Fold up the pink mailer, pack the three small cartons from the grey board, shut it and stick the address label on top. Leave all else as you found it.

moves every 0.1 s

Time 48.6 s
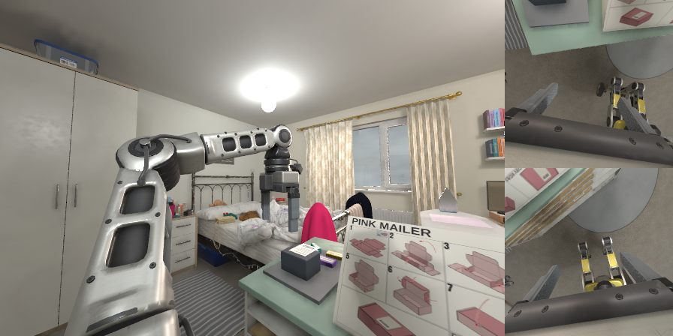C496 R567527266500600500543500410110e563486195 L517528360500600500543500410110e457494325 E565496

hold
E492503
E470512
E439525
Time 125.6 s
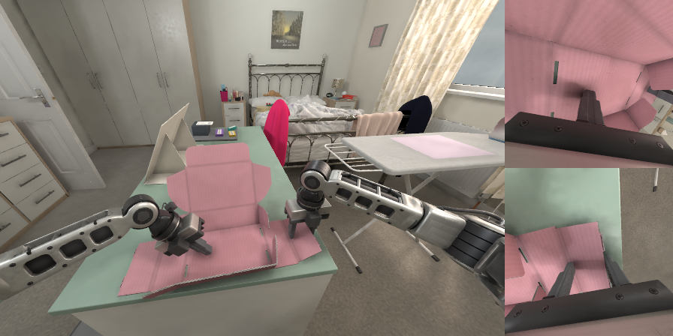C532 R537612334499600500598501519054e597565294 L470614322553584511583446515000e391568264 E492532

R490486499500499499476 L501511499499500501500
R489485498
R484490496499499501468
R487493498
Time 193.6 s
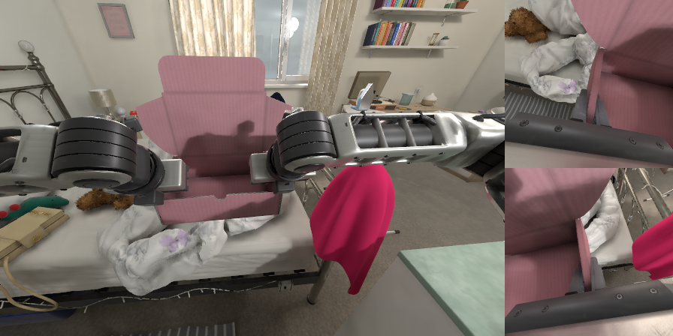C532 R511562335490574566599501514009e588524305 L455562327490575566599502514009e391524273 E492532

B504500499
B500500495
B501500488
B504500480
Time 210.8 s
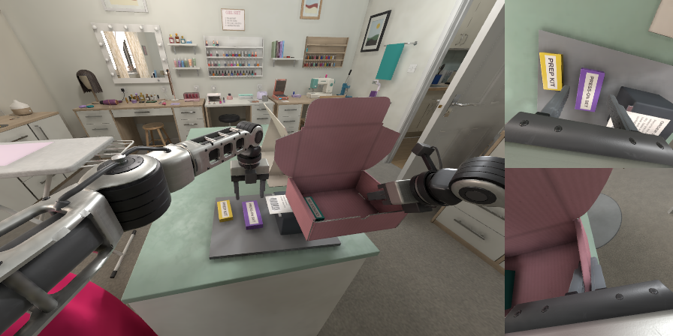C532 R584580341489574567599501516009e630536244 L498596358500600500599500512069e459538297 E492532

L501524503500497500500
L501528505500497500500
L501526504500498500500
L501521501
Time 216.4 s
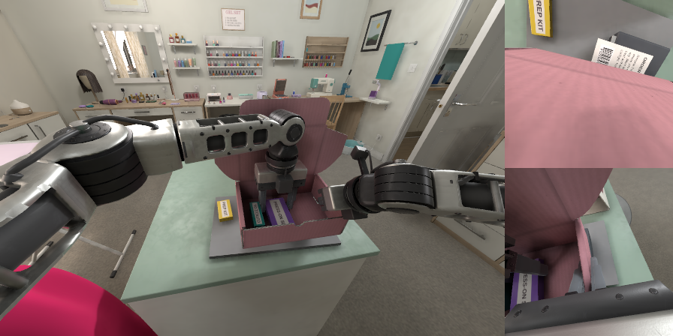C532 R548579336489574567599500516009e622536274 L517583333500600500599500516063e454527297 E492532

hold
hold
L500480496
L501460491
L502451489
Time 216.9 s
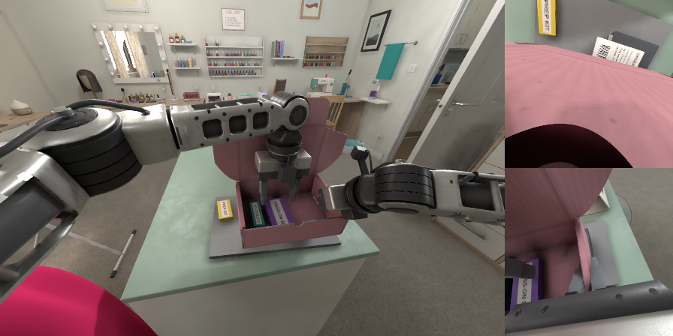C532 R548579336489574567599500516009e622536274 L517572330500600500599500516063e453523297 E492532

L499456489
R504500501 L484473490500499500500e481483497
R508499501 L467490492e464491499
R509499501 L458499493499498500500e457498499
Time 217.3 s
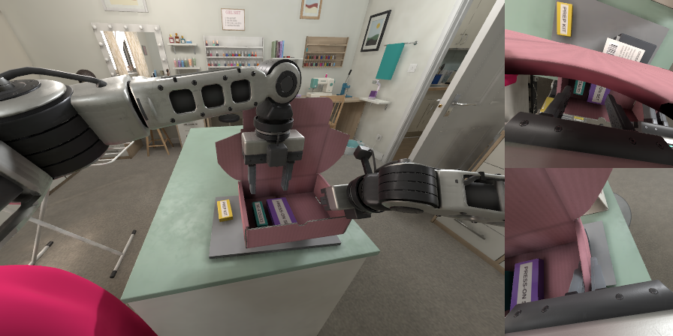C532 R551579337489574567599501516009e623536272 L508562326500600501599500517063e445516296 E492532

R509499501 L458500492499498500500e456499496
R510500501 L458500492e458500494
R509500501 L458500492500499500500
R509500501 L458500493500498500500
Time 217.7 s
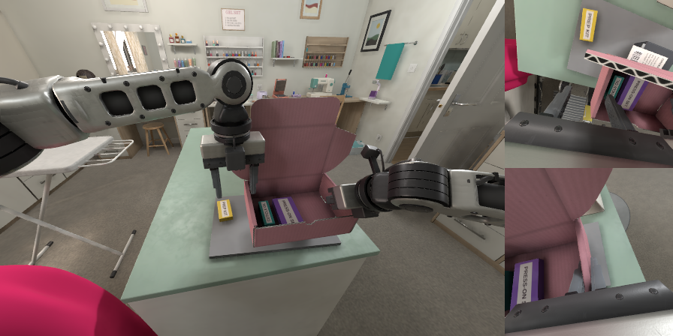C532 R555579337489574567599501516009e625536268 L490562323500600501598499520063e427516293 E492532

R509499501 L458500493
R510499501 L459500492499498501500
R510500502 L462502495499498501516
R509500502 L478511511
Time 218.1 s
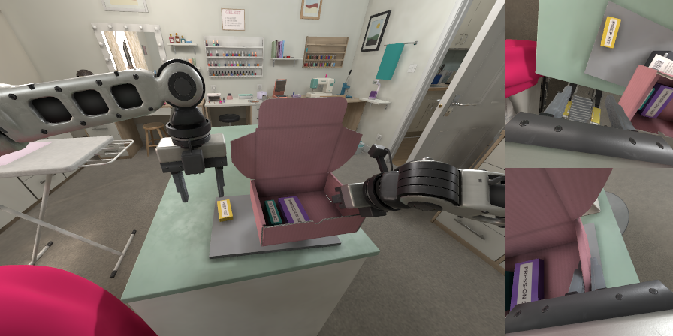C532 R559579338489573567599500516009e626536264 L473562321500600500597500522063e411518288 E492532

R509500501 L495520529500499500500
R510500501 L505525539500499500500e519510512
R510500501 L506525539500499500500
R510499501 L505525539500498500500
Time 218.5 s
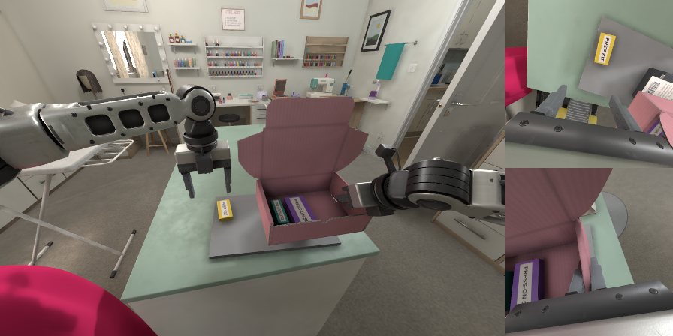C532 R563579338489574567599500516009e627536260 L474573336500600499597500524079e417522291 E492532

R509500501 L505526539
R509500502 L506525540501499500500
R509499501 L505527538501499500500
R506499500 L503536530
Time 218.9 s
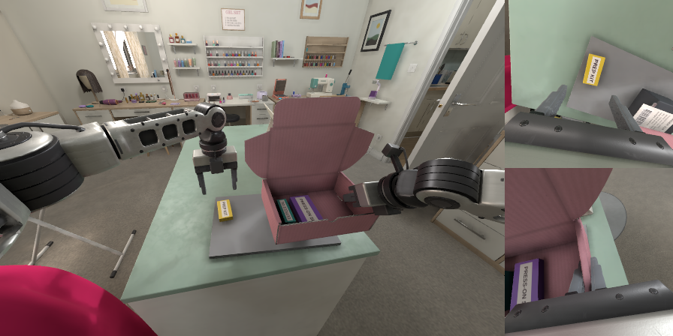C532 R567579339489574567599500516009e628536256 L476585353500600499597500526079e429529296 E492532

L500543520
L499530511
L500511504
hold
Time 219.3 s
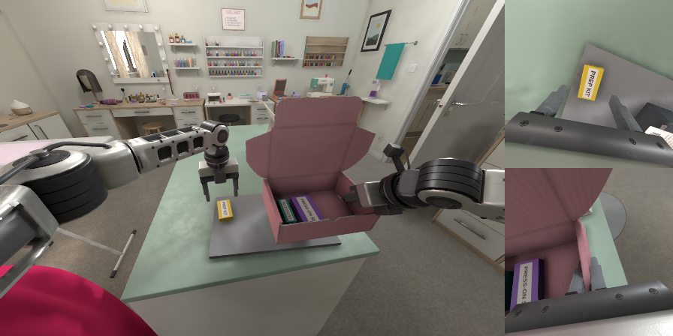C532 R567579339489574567599500516009e628536256 L476595356500600499597500526079e435536298 E492532

hold
L500512501e501502500
L500523502
L500528502
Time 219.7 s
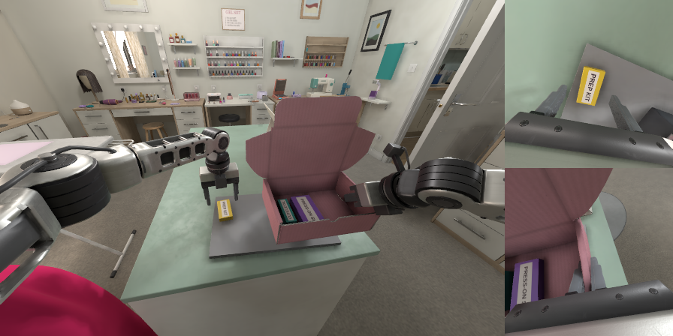C532 R567579339489574567599500516009e628536256 L476601357500600500597500526079e435538298 E492532

L501527502
L500523501
L500517500
L500509500
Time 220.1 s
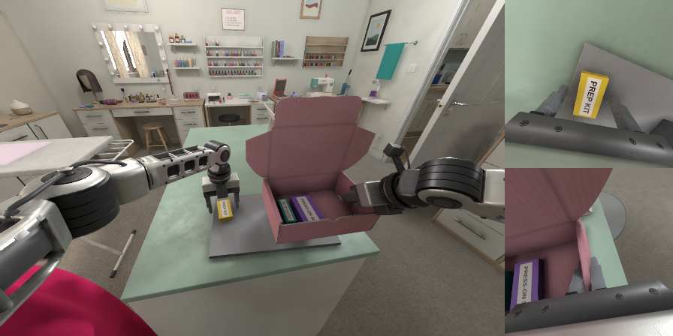C532 R567579339489574567599500516009e628536256 L476610357500600499597500526079e437543298 E492532

hold
hold
L500500500500500500460
L500500500500500500460
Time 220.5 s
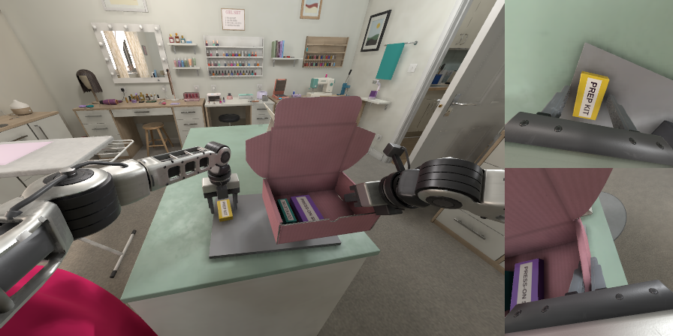C532 R567579339489574567599500516009e628536256 L476610357500600500597500526052e437544297 E492532

L500500500500500500470
hold
L500496500
L500478500
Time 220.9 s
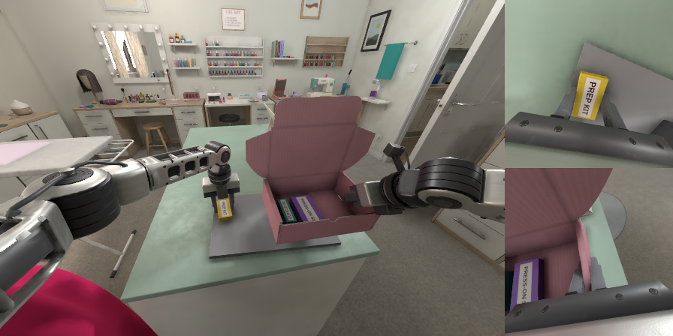C532 R567579339489574567599500516009e628536256 L476609357500600499597500526044e437543297 E492532

L500462500500500500490
L500470500
L500489500
L500499500
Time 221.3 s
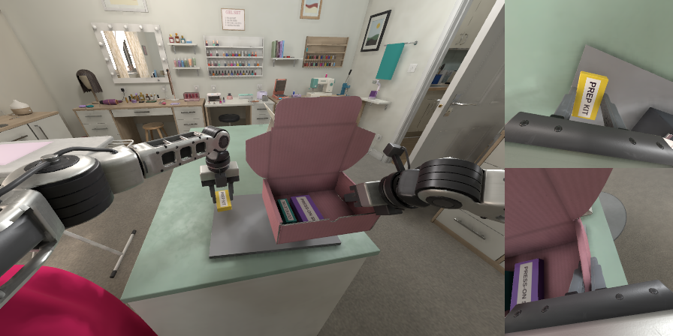C532 R567579339489574567599500516009e628536256 L476599357500600500597500526044e436538298 E492532

hold
L500496499
Re500499499 L498479497500501500500e493485499
L497460492500502500500
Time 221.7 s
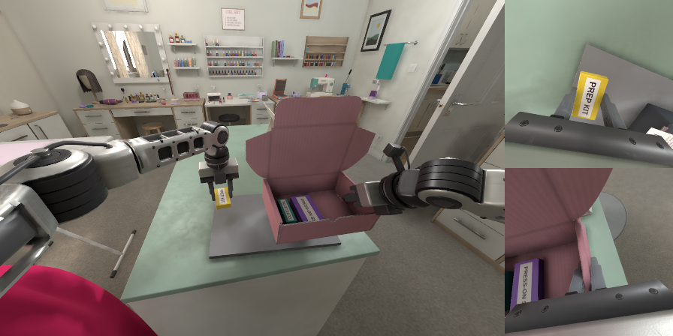C532 R567579339489574567599500516009e628536256 L475593356500600500597500525044e435536297 E492532

L498453481501503500500
L499457471500503500500
L500466469
L502475471499501500500
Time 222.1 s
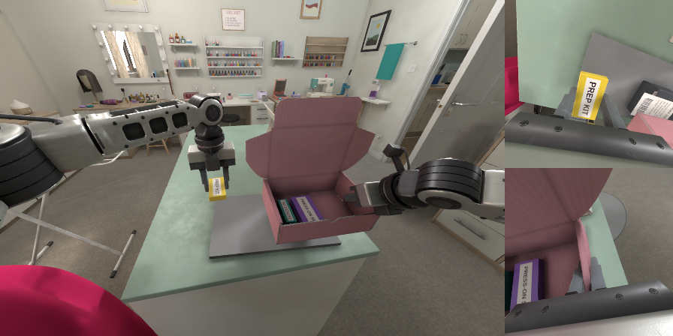C532 R567579339489574567599500516009e629536256 L476576345500600501598500521044e425527295 E492532

L503480473499502500500e485488493
L503482473e488488494
L504484473499501500500e488489493
L504486473499501500500
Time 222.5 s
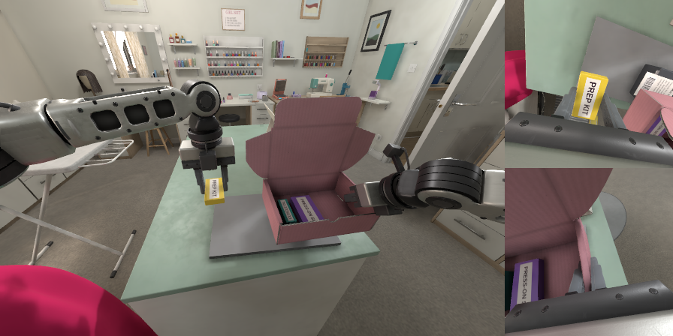C532 R567579339489574567599500516009e628536256 L477569334500600500598500519044e419522292 E492532

L504487474500502500500
R496500500 L503488475
R478500498 L493489479
R458500495 L482492484
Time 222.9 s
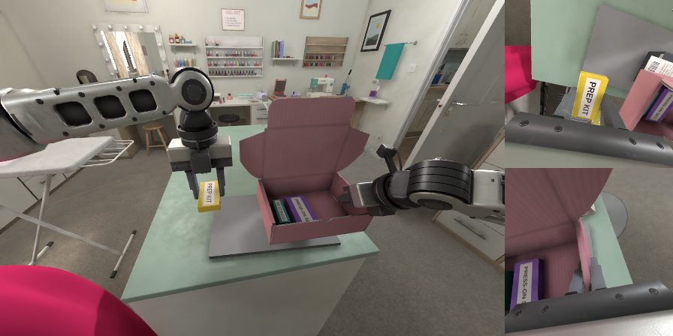C532 R561579338489573567599501516009e627536259 L475564324500600501598500518044e414519289 E492532

R448499494 L476493487499500500500
R447499493e476498554 L475494488
R448500493 L476496492
R448499494 L476498496
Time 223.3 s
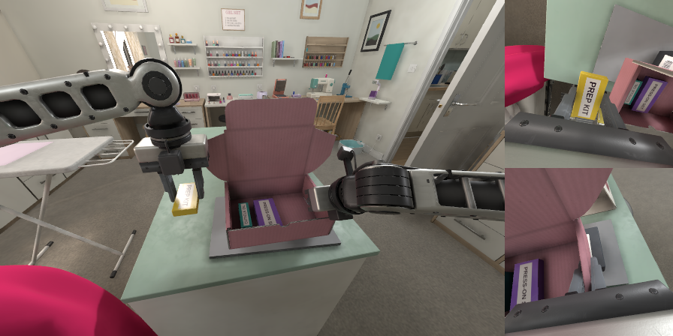C532 R538579335489573567599500516009e617536282 L465562320500600500598500518044e405519284 E492532

R448500494 L476500499
R448499494e452499546 L476500499
R447499493e448498541 L475500499e484501487
R447499493e445499535 L475500498e484499486
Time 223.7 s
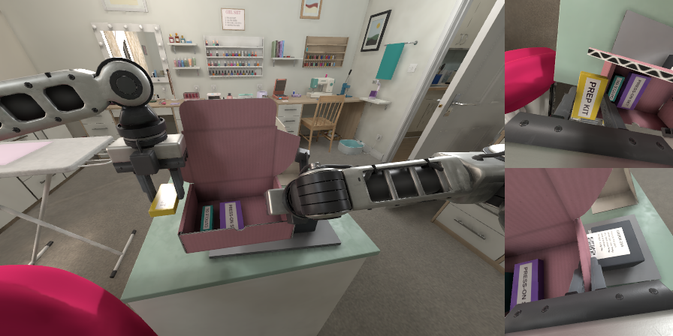C532 R516579333489574567599500515009e597536302 L455562319500600500598500518044e398520279 E492532

R448500493e444500529 L476500498
R448500494 L476500499
R448499494 L476500499
R448499493 L476500499
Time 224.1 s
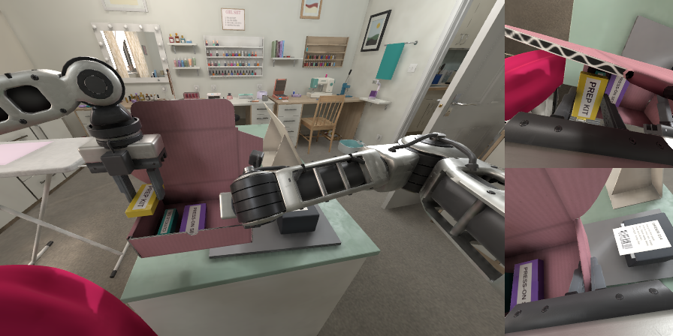C532 R494579330489574567599500515009e572536312 L444561318500600500598500518044e391521273 E492532

R448500493 L476500498
R448499494e445499502 L476500498
R448499494e447498498 L476500499
R452499494e452498495 L478500499
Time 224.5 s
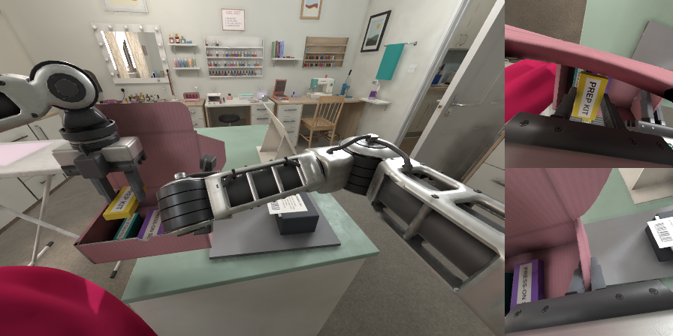C532 R471580327490574567599500515009e548537314 L434562318500600500598500518044e386523267 E492532

R470500496e473502496 L486500499
Re491501498
R500499500500499502500
R501500500
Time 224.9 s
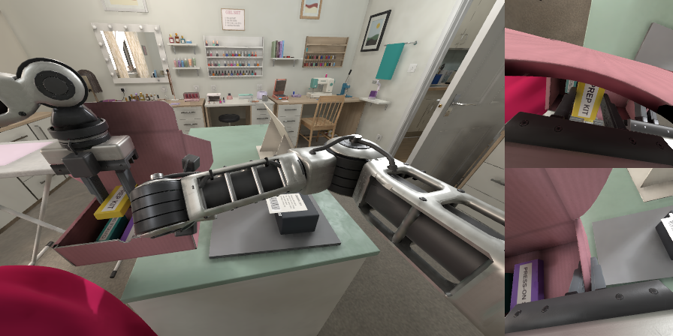C532 R466579326488574567599501516009e541537313 L432562318500600500598500518044e385523265 E492532

hold
E502500
E519501
E547504
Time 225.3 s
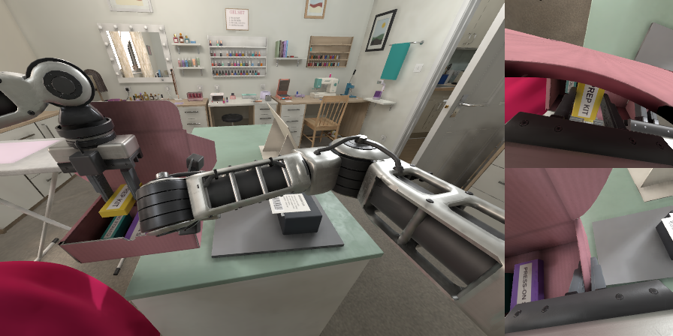C532 R470579328491574567599501513009e544537311 L435562320500600500599500514044e386523269 E494532

R500499500500501500500 E574506
E586507
E576506
hold
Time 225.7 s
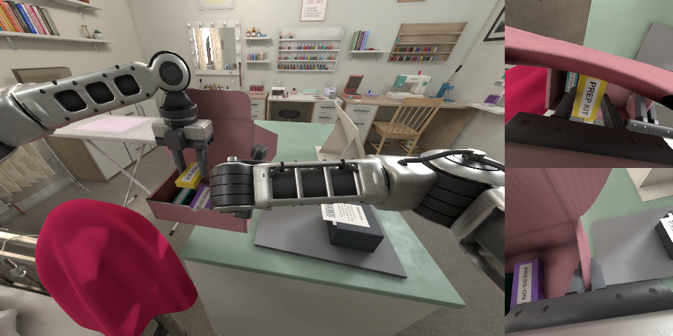C534 R504579333514574566598500479009e568537293 L468561337500600500598500481044e406522305 E513534

hold
hold
hold
hold
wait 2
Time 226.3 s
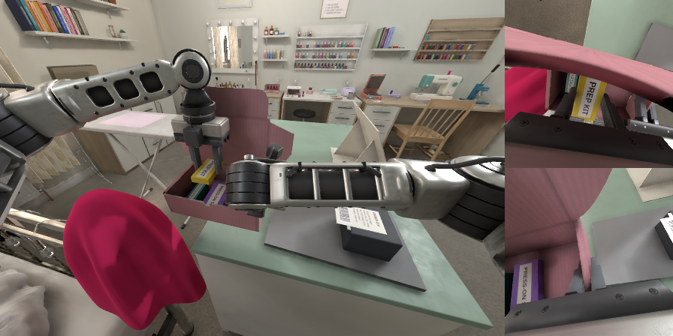C534 R509578332517574565597500474009e571536290 L474561338500600500597500476044e409522309 E516534

R500516500 L500519500
R499533500500500501500 L500537500
R499541500499500501500 L499546500
R499539500e498518498 L500545500e496514498
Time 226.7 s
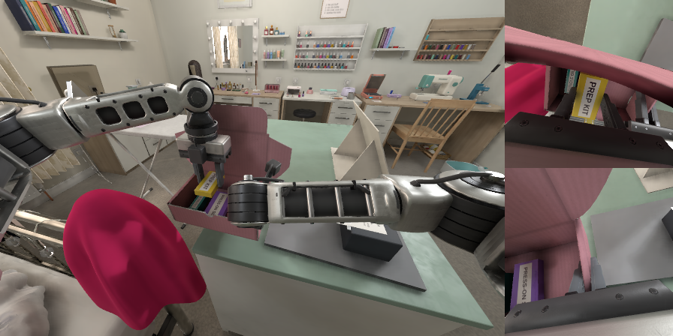C534 R509590332517574565596501474009e571543289 L473574338500600500597500476044e408528309 E516534

R500539499499499501500e498517498 L500545500
R500538499e499519497 L500541500
R500530500e499517497 L500526500
R499520499500500500513e497509499
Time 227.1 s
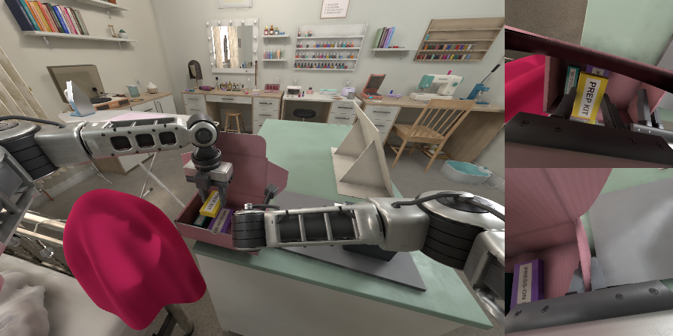C534 R509605332517575564597500474009e570550288 L473590338500600500597500476044e407533309 E516534

R499509499e499505499
Re501503499
L500500500
hold
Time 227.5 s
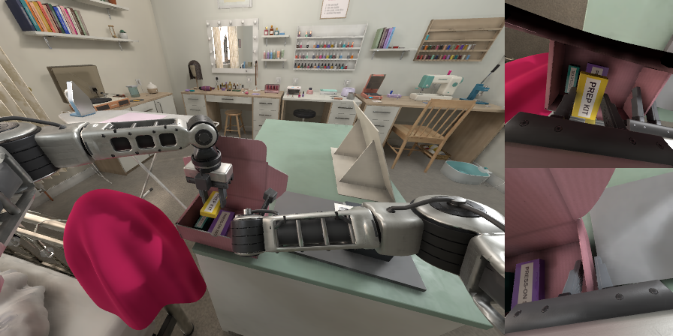C534 R508607332517575564597501474022e569552288 L473590338500600500597500476044e407533309 E516534

hold
hold
R501486500
R501471500
R501463500e504479503
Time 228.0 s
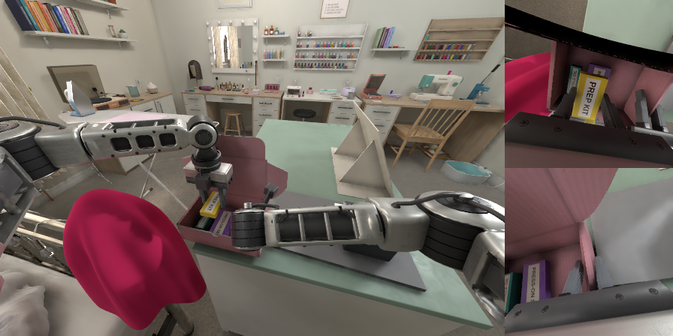C534 R508602332516575564597501474022e570549289 L473590338500600500597500476044e407533309 E516534

R503464499500500500538e506479502
R516469497e517482498
R530475493e530485493
R538478492e536485489
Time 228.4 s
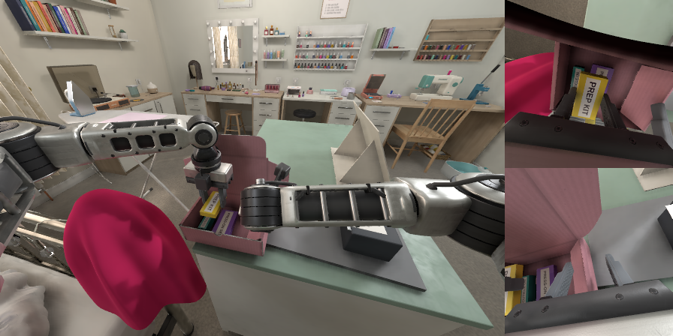C534 R515588331516575564597501474060e578541288 L473590338500600500597500476044e407533309 E516534

R539479491
R538478491
R535479491
R522487495
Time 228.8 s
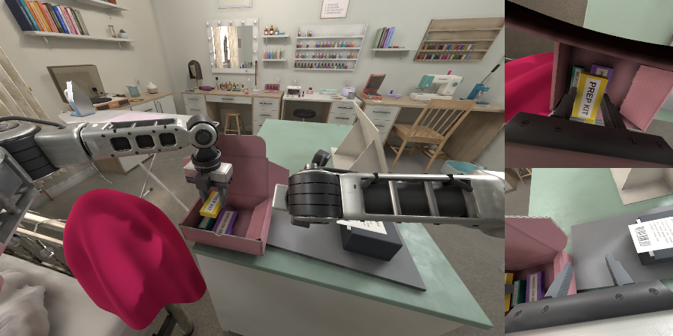C534 R531579327516575564597501475060e594536281 L473590338500600500597500476044e407533309 E516534

hold
hold
hold
R494503501494500504503
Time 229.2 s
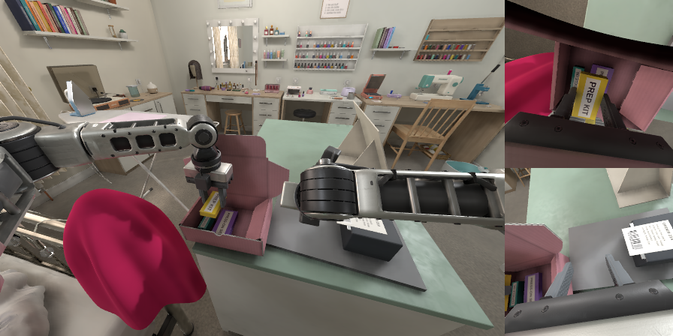C534 R533578327516575564597501474060e595535280 L473590338500600500597500476044e407533309 E516534

R487505503488499507500
R484505504485498509500
R483504503486497509500
R483504502486497510500
